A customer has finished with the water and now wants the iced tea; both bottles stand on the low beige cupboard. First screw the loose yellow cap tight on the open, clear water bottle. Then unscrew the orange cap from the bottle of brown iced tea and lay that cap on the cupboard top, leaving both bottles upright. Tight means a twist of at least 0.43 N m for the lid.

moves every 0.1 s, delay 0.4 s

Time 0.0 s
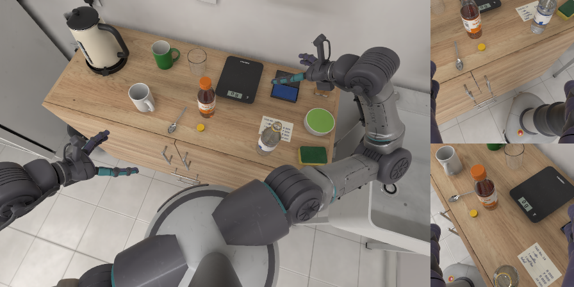C568 R541606338447563556575504566084t500450596i508549597m492549597e589621288 L450606288555564553568503427083t500550596i508451597m492451597e395589221

hold
R497506499501497496500t500504500i500496500m500496500
R493516498504493490500t500507500i500493500m500493500
R490528503506486482500t500510500i500490500m500490500
R488537510508480475500t500511500i500489500m500489500
R484544514509475471500t500509500i500489500m500489500
R480550515508472470500t500507500i500491500m500491500
R477554511506472472500t500505500i500496500m500496500
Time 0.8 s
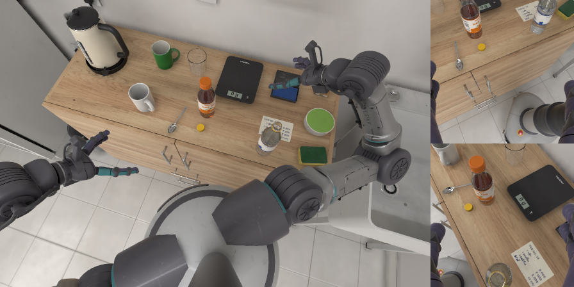C568 R538613338451568554566490574075t500457596i508542597m492542597e589621287 L450606289555564553568503427083t500550596i508451597m492451597e395589221

R476555506505472474500t500502500i500500499m500500499
R475554499504472475500t500509500i500490499m500490499
R474553492503472477500t500497500i500499500m500499500
R473551484501470477500t500499499i500499500m500499500
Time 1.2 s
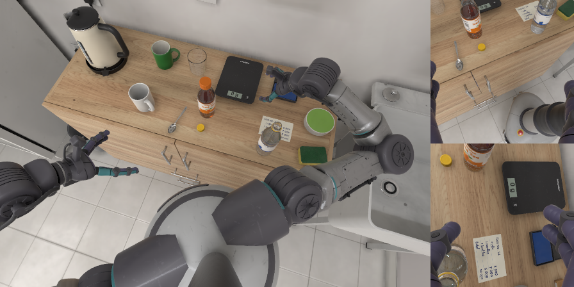C568 R532631343462580546528463588056t500465596i508532597m492532597e588618290 L450606288555564553568503427083t500550596i508451597m492451597e395589221

R472548477499467477500t500502499i500499500m500499500
R470545482496473480500t500502499i500502500m500502500
R467543494492484486500e440496541
R462540506488494491500i500502500m500502500e436508533
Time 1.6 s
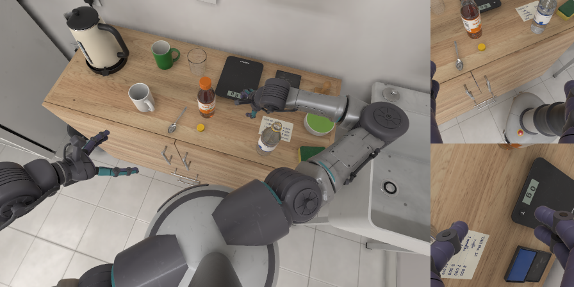C568 R519658341478591535468459585050t500467597i508529597m492529597e579607307 L450606288555564553568503427083t500550596i508451597m492451597e395589221

R457537515487502494500e437517524
R456533520488506496500e439521514
R458529521489506496500e444525506
R465523518491505497500
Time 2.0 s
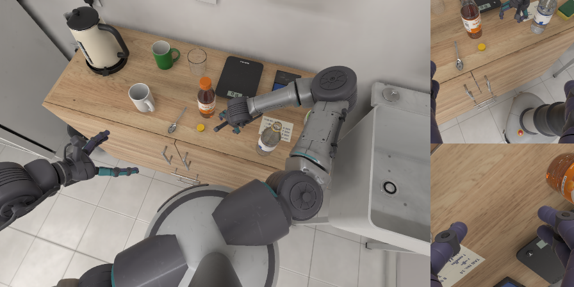C568 R507675337491597522438477575049t500470596i508530597m492530597e562604321 L450606288555564553568503427083t500550596i508451597m492451597e395589221

R474517513494504498500
R485509508497503499500
R494503503
R499500501500500500500
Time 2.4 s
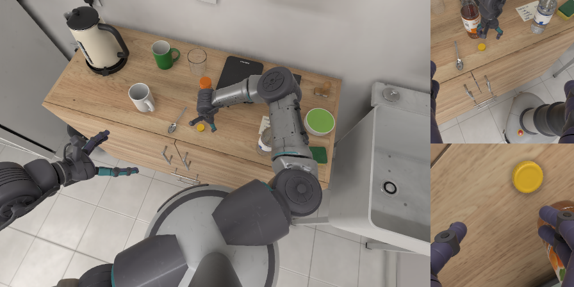C568 R488690345499600503443497582050t500469596i508530597m492530597e531615328 L450606288555564553568503427083t500550596i508451597m492451597e395589221

R501500501
hold
hold
hold
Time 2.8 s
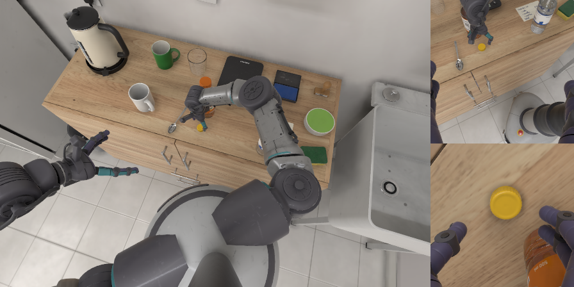C568 R484693347500600500445500584050t500469596i508530597m492530597e525619327 L450606288555564553568503427083t500550596i508451597m492451597e395589221

R501507500t500502500i500498500m500498500
R501515501t500505500i500497500m500497500
R500518501t500517498i500488499m500488499
R500517500t500502500i500498500m500498500
R500515500
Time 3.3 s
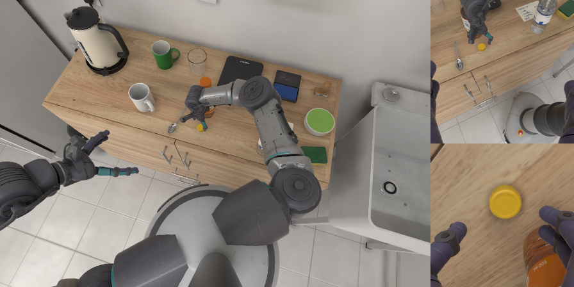C568 R484693348500600500445500584050t500469596i508530597m492530597e525620327 L450606288555564553568503427083t500550596i508451597m492451597e395589221

R500512500t500500501i500499500m500499500
R500507499t500504500i500495500m500495500
Rt500505500i500495500m500495500
Rt500505500i500495500m500495500
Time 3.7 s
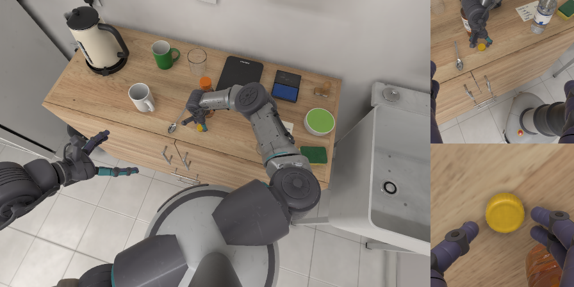C568 R484701348500600500445500584034t500478595i508524597m492524597e523625325 L450606288555564553568503427083t500550596i508451597m492451597e395589221

Rt500504500i500495500m500495500
Rt500504500i500495500m500495500
Rt500499500i500495500m500500501
Rt500516494i500489497m500488497
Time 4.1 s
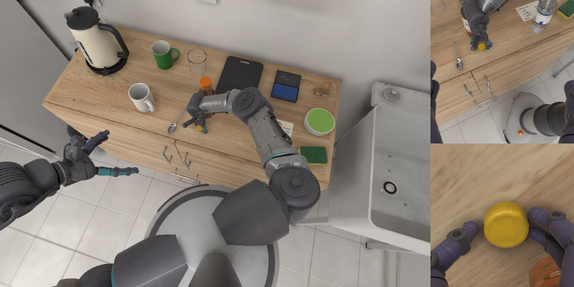C568 R484703348500600500445500584032t500479596i508522597m492522597e522627324 L450606288555564553568503427083t500550596i508451597m492451597e395589221

Rt500530482i500477490m500476490
Rt500537470i500470483m500468482
Rt500535472i500469483
Ri500468481m500467481
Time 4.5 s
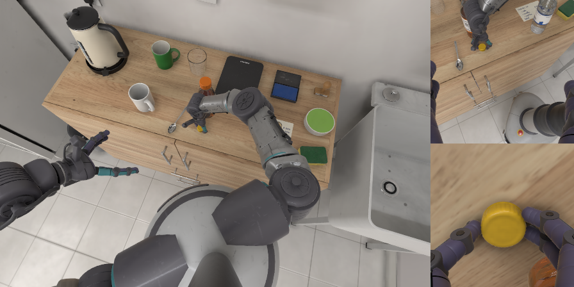C568 R484703348500600500445500584027t500481596i508518597m492519597e522627324 L450606288555564553568503427083t500550596i508451597m492451597e395589221

R500498500
R500489500t500534474
R502478499
R509468495499501503500
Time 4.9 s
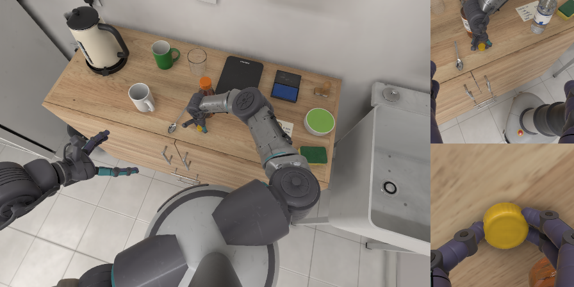C568 R484703348500600500445500584023t500485594i508518597m492518597e522627324 L450606288555564553568503427083t500550596i508451597m492451597e395589221

R517461490499502507500
R525458483499503510500
R530457479498504513500
R533456477498504514500
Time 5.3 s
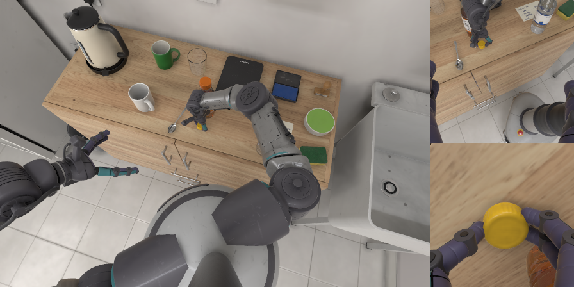C568 R486695347498600500446499584023t500484594i508518597m492518597e527620327 L450606288555564553568503427083t500550596i508451597m492451597e395589221

R533456477498504513500
R534457477497504513500
R536458478497504513500
R540461481498504507500
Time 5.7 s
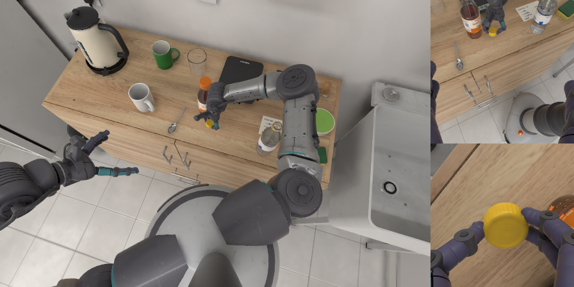C568 R497676339480598499452491587023t500484594i508518597m492518597e553607325 L450606288555564553568503427083t500550596i508451597m492451597e395589221

R543464485498504499500
R546468490499504490500
R549472493499504482500
R548477496500504480500
